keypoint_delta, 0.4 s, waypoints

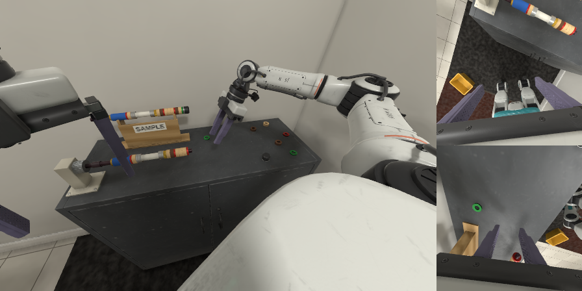R -12 363 481, -42 90 -9, 32 6 -94, 49. L -214 207 129, 0 100 0, 71 0 70, 128. Head -44 40. Camera 456, 0 65 76, 100 0 0

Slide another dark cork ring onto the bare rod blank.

R532504564602521538615521544 L500500500499499501501499498 E500500
